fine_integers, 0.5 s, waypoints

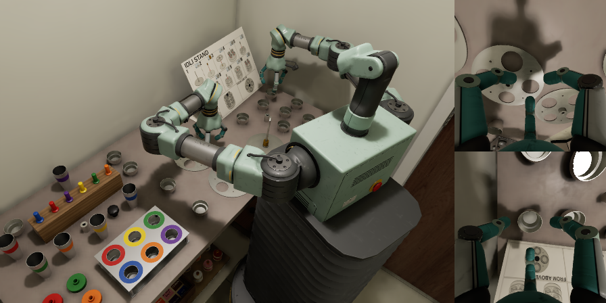R 654 -296 79, 0 0 -100, 0 100 0, 74, tips 0 -45 146, 39 23 147, -39 22 147. L 496 143 51, 0 0 -100, -13 -99 0, 48, tips 0 32 132, 28 -16 133, -27 -16 132. Base. Camera -311 625 969, 57 -40 -72, -54 -84 4
65366,-29593,7935,8,-31394,1,7398,0,-4526,14626,3885,2269,14667,-3877,2232,14667,49577,14260,5120,-31339,2018,-35,4765,0,3161,13236,2799,-1618,13269,-2715,-1603,13211,0,0,0

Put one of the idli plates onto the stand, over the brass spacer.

65357,-29592,7920,-1,-31392,18,7435,0,-4544,14628,3911,2292,14671,-3867,2286,14673,49385,14002,-173,-31392,2020,84,4773,0,3159,13209,2816,-1620,13229,-2787,-1608,13241,2,-3,1
